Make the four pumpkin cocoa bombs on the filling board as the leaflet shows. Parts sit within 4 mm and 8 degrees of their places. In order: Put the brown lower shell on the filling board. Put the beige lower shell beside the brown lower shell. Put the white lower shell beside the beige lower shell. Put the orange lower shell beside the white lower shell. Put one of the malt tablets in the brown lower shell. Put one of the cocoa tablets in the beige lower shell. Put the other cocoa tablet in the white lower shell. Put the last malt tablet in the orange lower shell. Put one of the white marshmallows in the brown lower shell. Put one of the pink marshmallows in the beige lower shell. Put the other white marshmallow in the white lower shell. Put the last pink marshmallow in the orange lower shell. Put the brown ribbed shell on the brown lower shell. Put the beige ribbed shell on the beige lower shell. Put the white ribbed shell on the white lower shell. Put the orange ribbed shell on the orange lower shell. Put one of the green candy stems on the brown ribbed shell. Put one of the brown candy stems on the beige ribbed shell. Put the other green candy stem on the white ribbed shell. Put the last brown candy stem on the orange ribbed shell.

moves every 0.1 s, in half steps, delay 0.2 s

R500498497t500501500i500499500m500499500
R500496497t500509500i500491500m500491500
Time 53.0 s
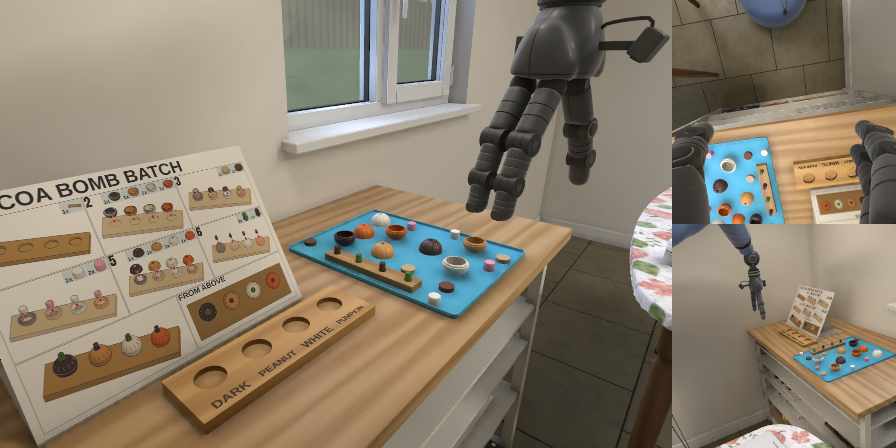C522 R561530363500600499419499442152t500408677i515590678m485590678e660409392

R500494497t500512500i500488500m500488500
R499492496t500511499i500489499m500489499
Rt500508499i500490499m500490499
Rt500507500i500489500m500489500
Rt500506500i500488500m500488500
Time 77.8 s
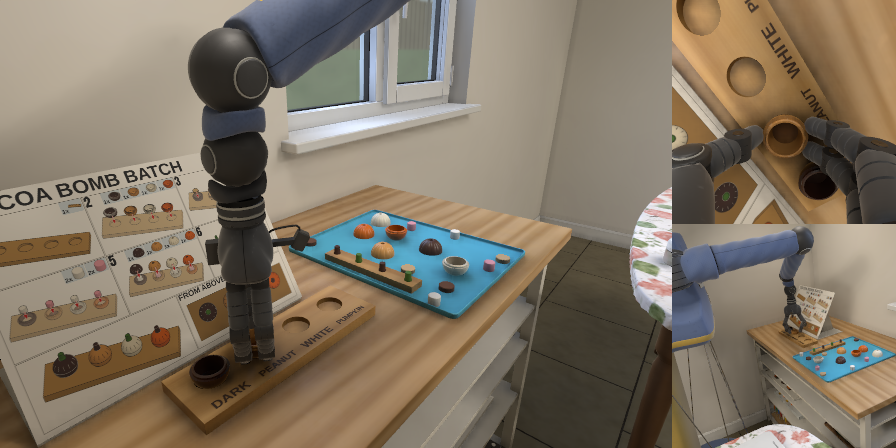C522 R473590374500600500518500402045t500465677i515533678m485533678e555450423

Rt500496500i500505500m500505500
Rm500503500
hold
hold
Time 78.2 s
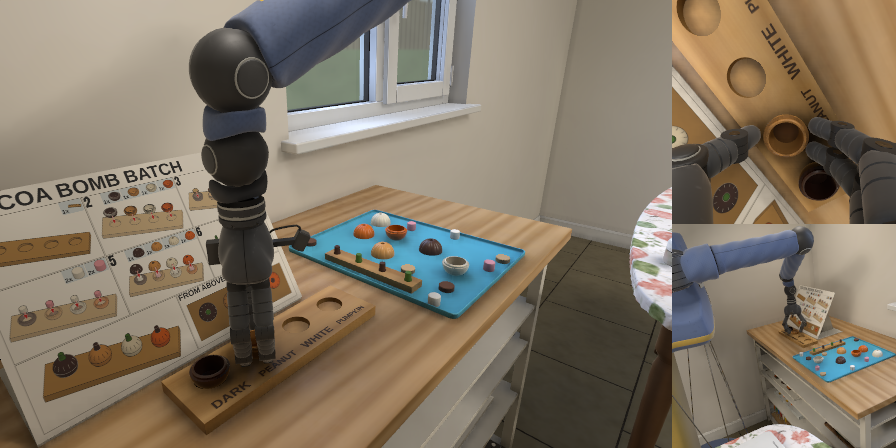C522 R473589375500600500518500402055t500461677i515538678m485538678e555450423

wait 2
R502480499
R507460502e511470507
R524440514
R545434528
R566442542
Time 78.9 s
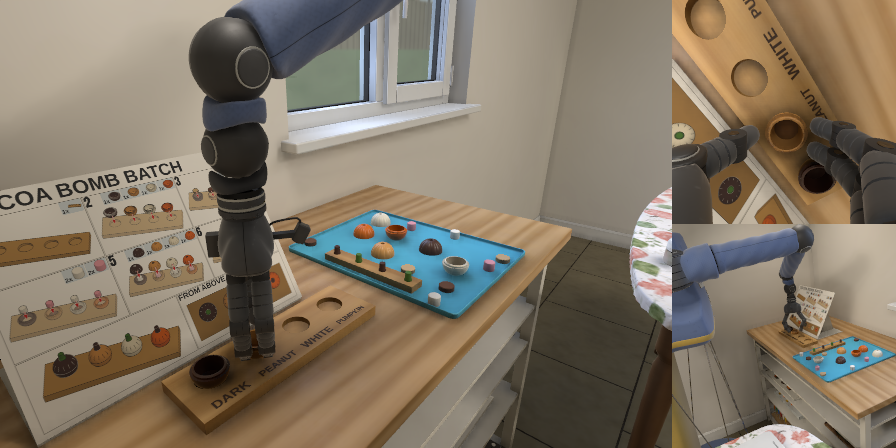C522 R475584375500600500518500402055t500461677i515538678m485538678e558444425

R579456553e575460558
R587472557
R588482558499500498500
R588490558
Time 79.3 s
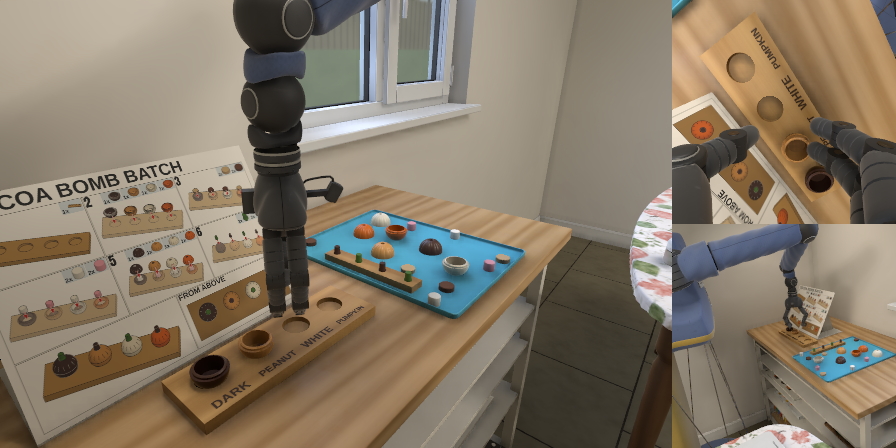C522 R492573387499600501518501402056t500461677i515539678m485538678e573435437

R588494558e582488550
R588496558e583486545
R590498557e587490544
R590498557e592496543
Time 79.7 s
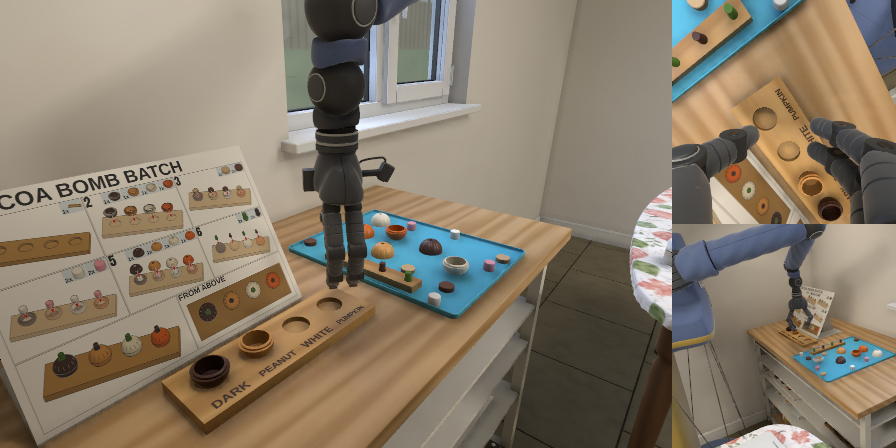C522 R508571399499600500518500402056t500461677i515539678m485538678e592432448

R588498558e591496538
R588498558e593496534
R588498558e595494530
R588500558e598498528
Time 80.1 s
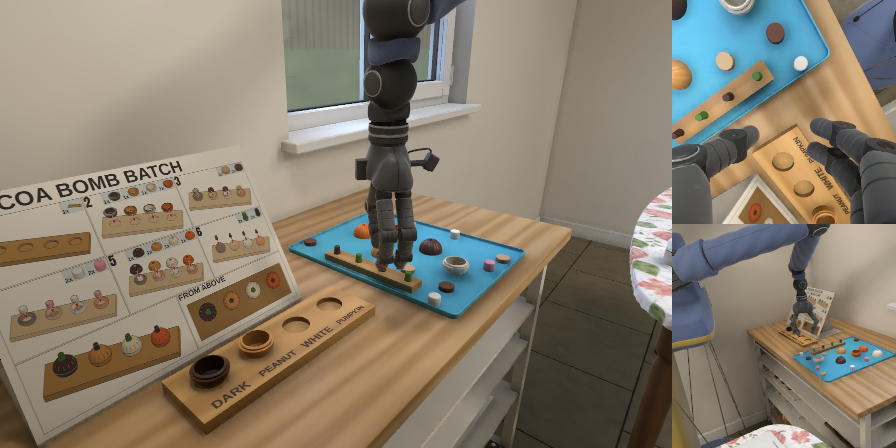C522 R528571412499600500518500402056t500461677i515539678m485538678e613430457

R588504558e598502525
R588510558e598508522
R586516555e593512519
R575528548e582532517
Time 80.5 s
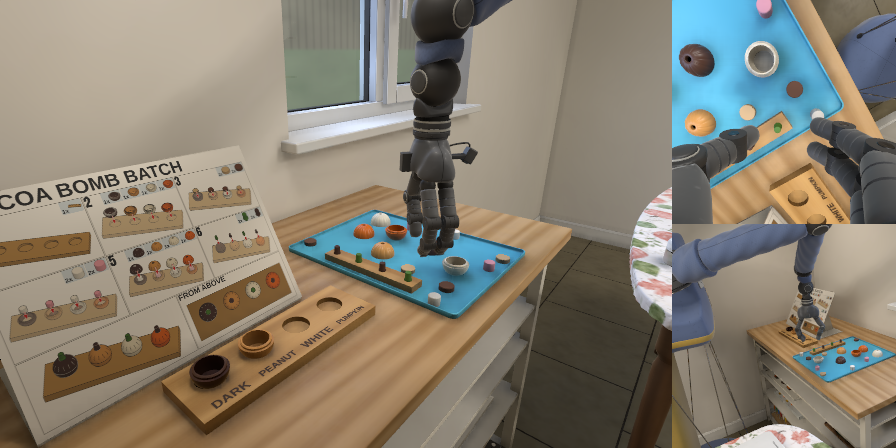C522 R549573427499600500518500402056t500461677i515539678m485538678e634430462

R558536539e576560520
R534540521e544562514
R513532507
R500516497
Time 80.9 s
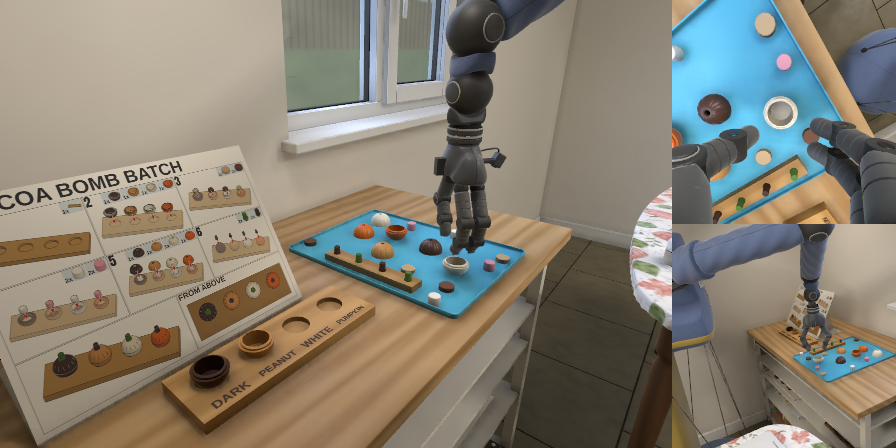C522 R562579435500600500518500402056t500461677i515539678m485538678e650439466

hold
R499498496
hold
R499500498
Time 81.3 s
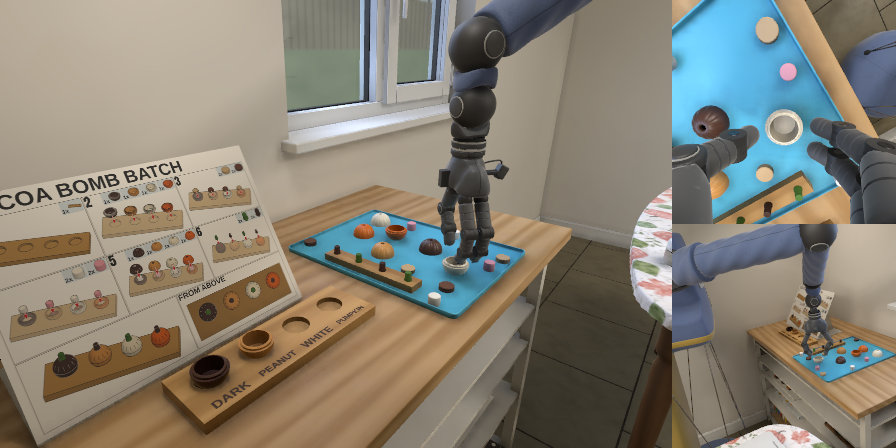C522 R562583435500600500518500402056t500461677i515539678m485538678e649441466

R499508498
R499518498
R499524498
R499526498
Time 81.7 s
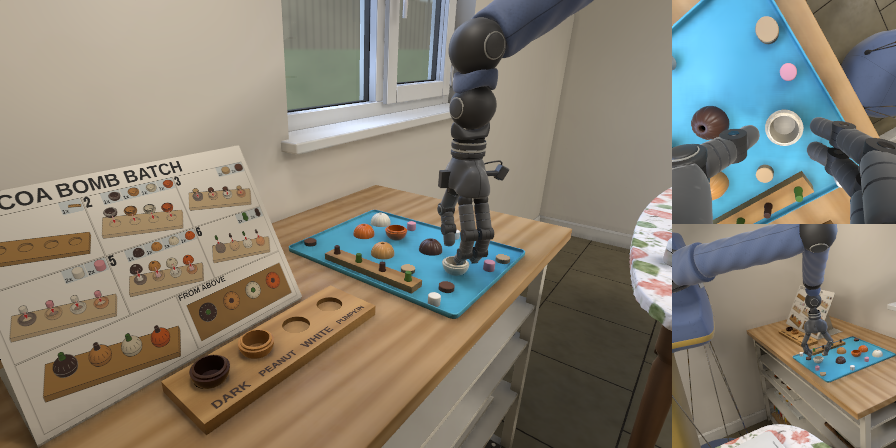C522 R562585436500600500518500402056t500461677i515539678m485538678e649442466

R499522498
R499514498t500504500i500496500m500495500
R500506497t500505500i500495500
R500502497t500505500i500495500m500495500
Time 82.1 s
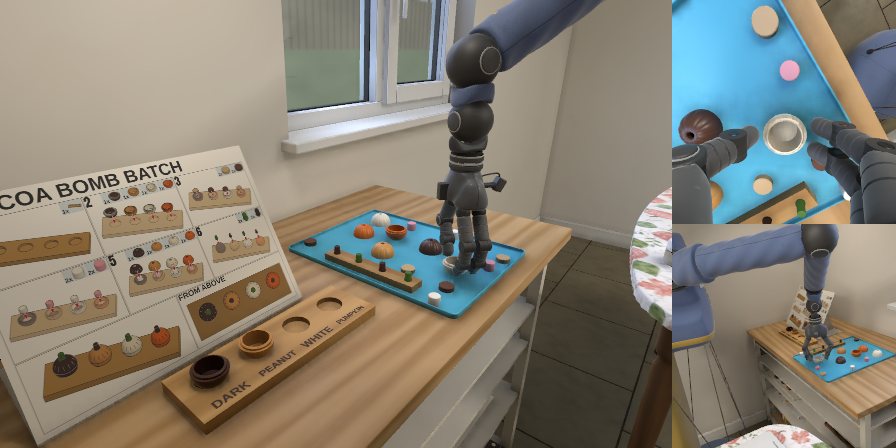C522 R562590436500600500518500402054t500461677i515538678m485538678e648446467

Rt500505500i500495500m500495500
Rt500501500i500495500m500495500
Ri500495500m500499500
Rt500503499i500499499m500498499
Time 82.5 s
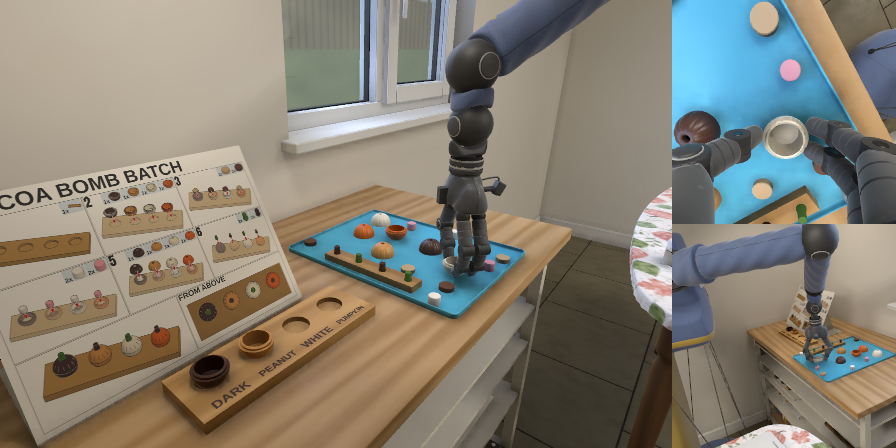C522 R562591436500600500518500402045t500465677i515533678m485533679e648447467

R498496497t500506499i500499499m500497499
R498482497
R495462494i500498500
R482442486i500497500e494464495
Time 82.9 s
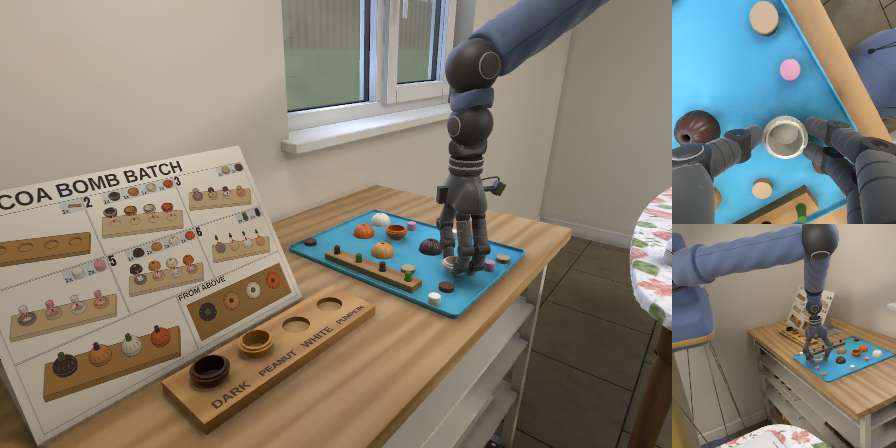C522 R562590436500600500518500402044t500466677i515533678m485533678e648446467

R463430475e470456491
R441434463e449462489
R425450452e426476486
R417466448e414486483
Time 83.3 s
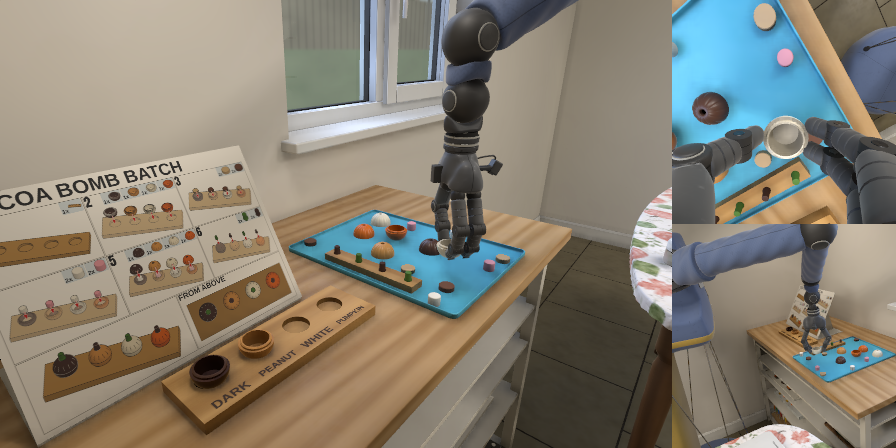C522 R553576430500600500518501402044t500466677i515532678m485533678e642437465

R413476446e410496481
R411486445e411500480
R413492443e408504476
R411494445
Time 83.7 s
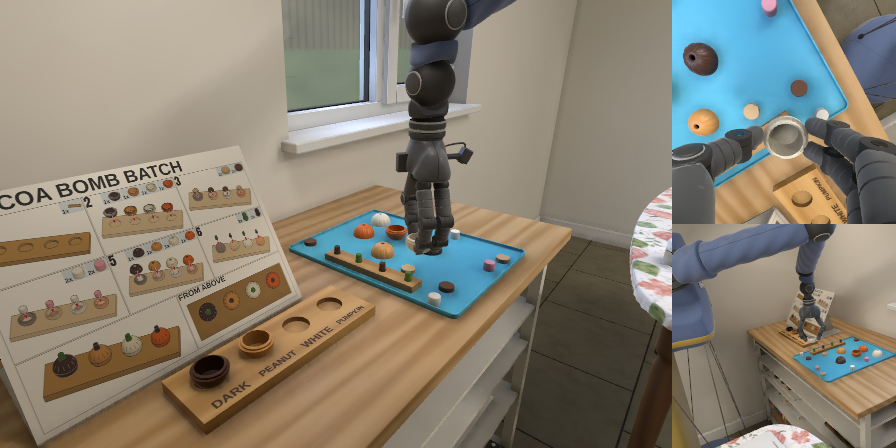C522 R536572420500600500518500402044t500466677i515532678m485533678e622435461

R411496445
R411498445
R411500445e413512463
R410498443e412510459
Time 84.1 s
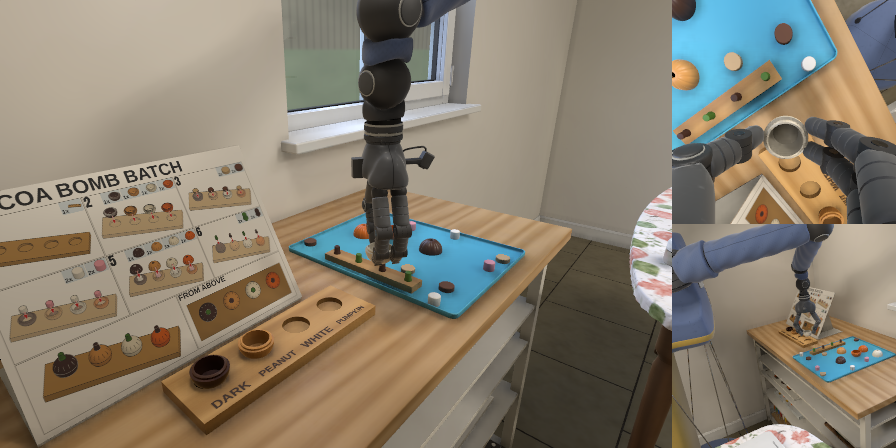C522 R517571409501600500518500402044t500466677i515532678m485533678e602437454

R410498443e416512457
R413502443e420514456
R414506445
R421510450
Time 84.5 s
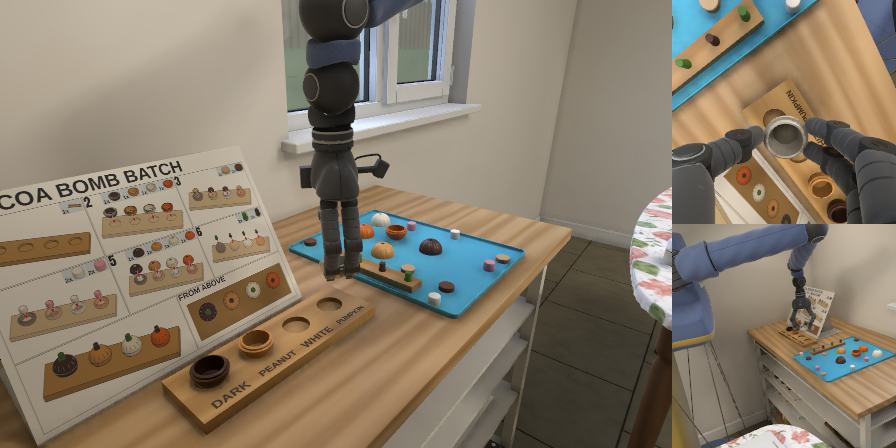C522 R498572397501600500518500402044t500466677i515532678m485533678e582438444

R434516458
R460522475
R484524489
R498516497
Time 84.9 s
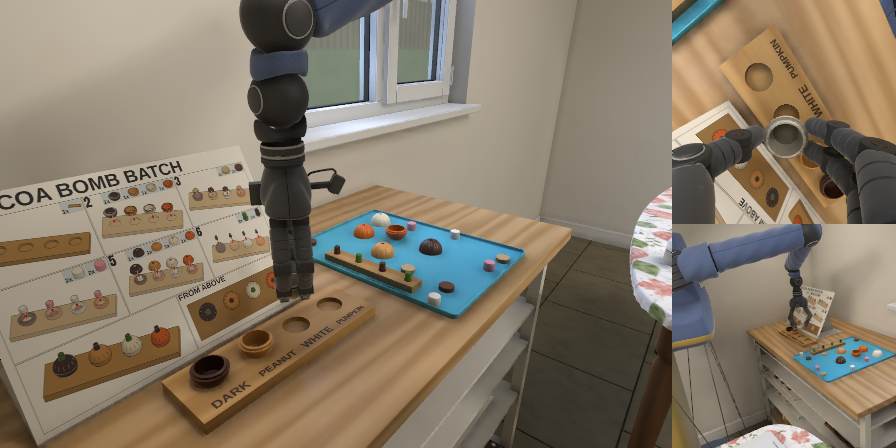C522 R484576389501600500518500402044t500466677i515532678m485533678e570443436

hold
hold
R509512498
R516528501e505516506
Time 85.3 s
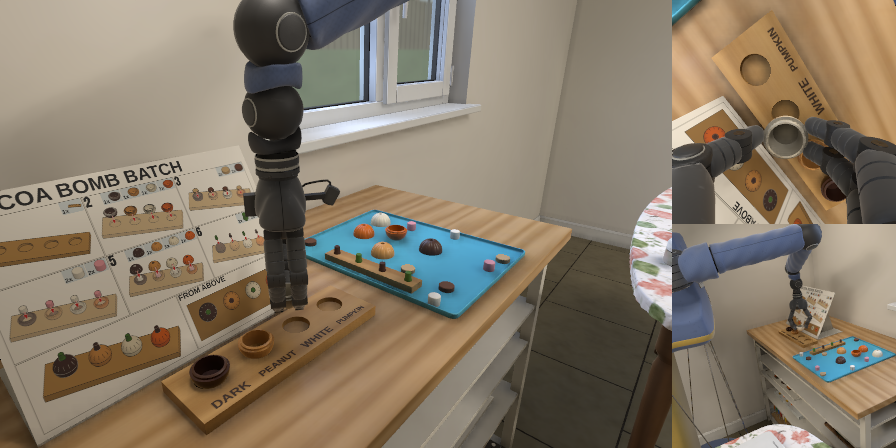C522 R484578389500600500518500402044t500466677i515532678m485533678e569445436

R516540501
R510542500
R504534499
R502522499t500503499i500498499
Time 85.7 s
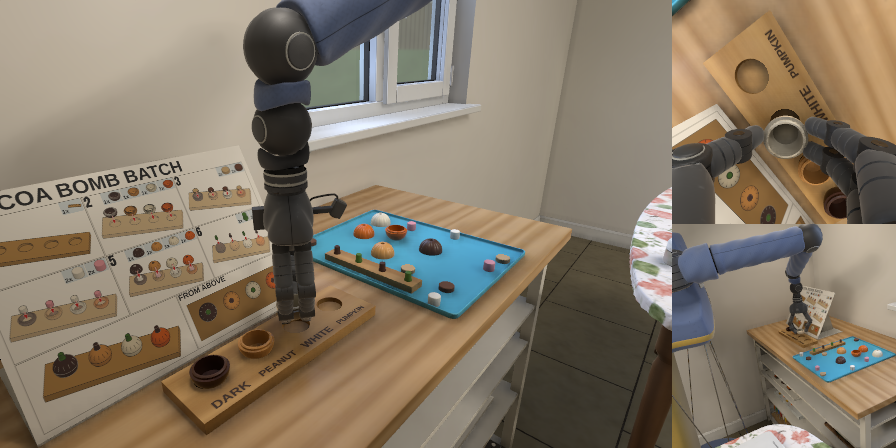C522 R487586389500600500518500402044t500466677i515532678m485533678e570449437

R500508497t500501500i500499500m500499500
R500502497t500499500i500501500m500501500
Rt500498500i500502500m500502500
Rt500497500i500504500m500504500
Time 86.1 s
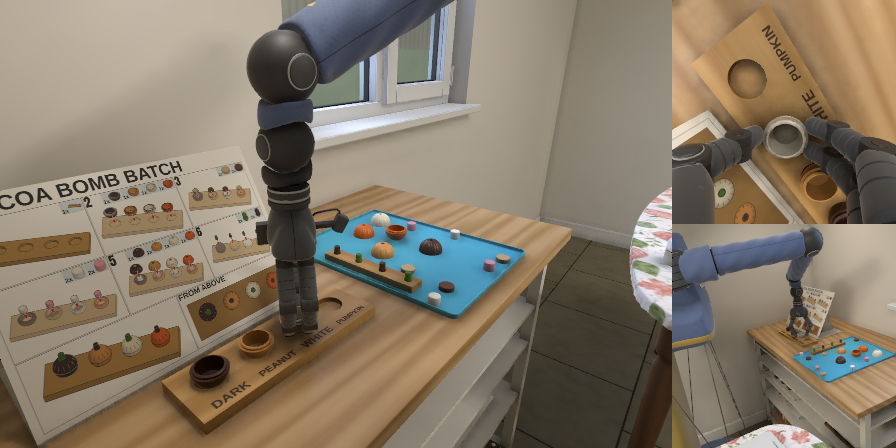C522 R487589389500600500518500402045t500465677i515533678m485533678e569452437

Rt500496500i500505500m500505500
Rt500496500
hold
hold
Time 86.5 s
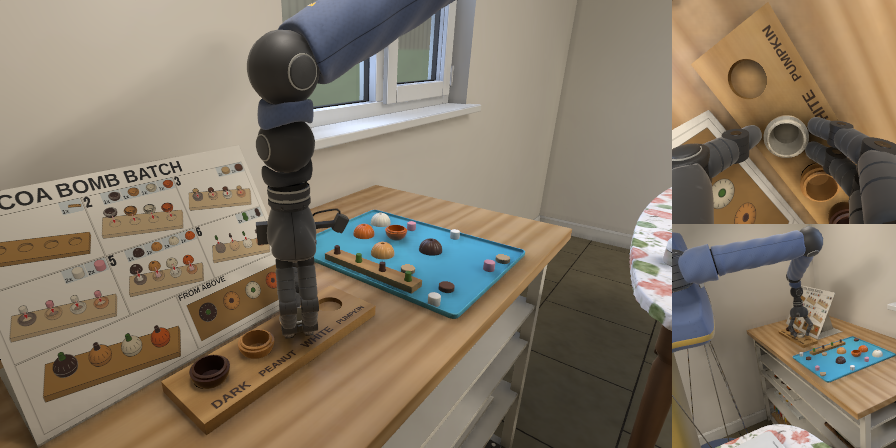C522 R487589389500600500518500402055t500461677i515538678m485538678e569452437

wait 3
R499482496
R502462499
R512446519
R525440542
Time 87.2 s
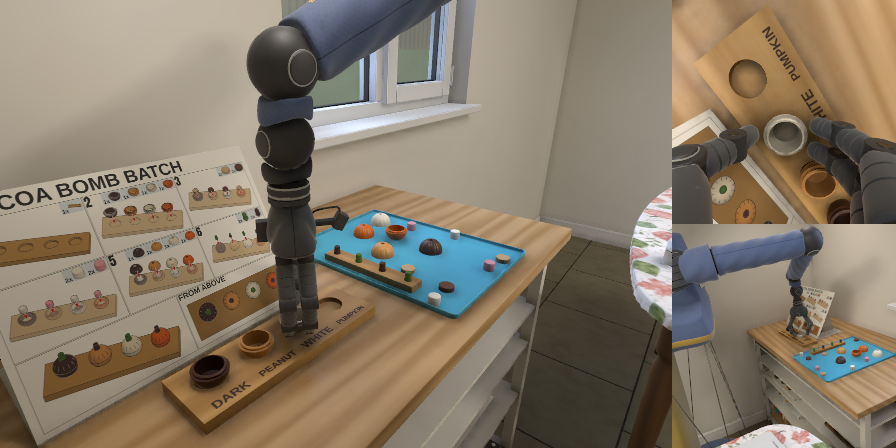C522 R487584390500600500518500402056t500460677i515538678m485539678e570450437

R538450565e554462534
R546464578e566466540
R551478585e569478540
R550486588e568488538
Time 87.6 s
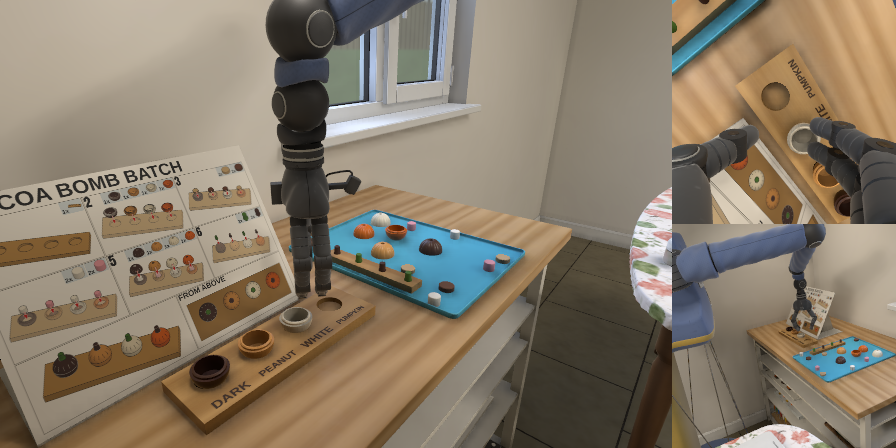C522 R494576402500600500518500402056t500460677i515538678m485539678e582441444

R550492588e565492535
R552496586e567496534
R552498586e563496529
R550496588e565496528
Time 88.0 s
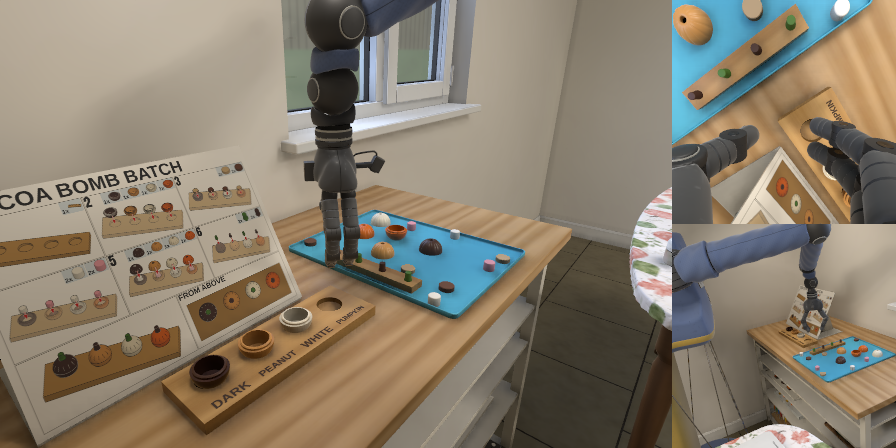C522 R505574422500600500518500402056t500460677i515538678m485539678e597438452

R550496588e562496525
R552498586e557498521
R550498588
R552498586
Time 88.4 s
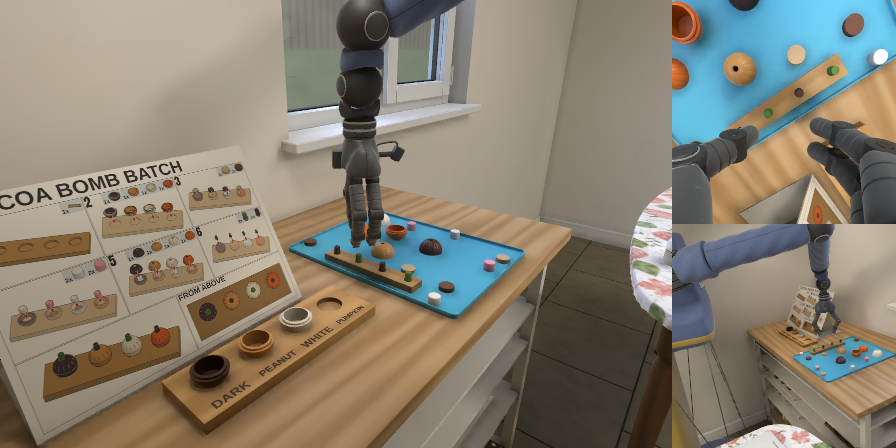C522 R516574441500600500518500402056t500460677i515538678m485539678e611436458

R552500586
R550500588e548502513
R552504586e544502511
R549508583e539508511
